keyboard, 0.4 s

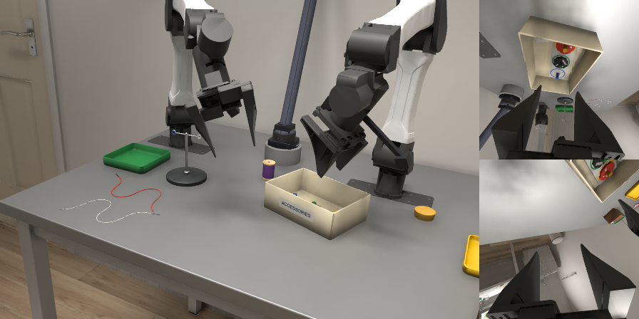R 0 294 804, 28 71 -64, 95 -30 9, 75. L 197 338 816, -37 86 35, -72 -3 -69, 61. Camera 1257, 2 37 93, 100 -4 0

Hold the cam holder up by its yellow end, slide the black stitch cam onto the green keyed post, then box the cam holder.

L> a1 r21 w4
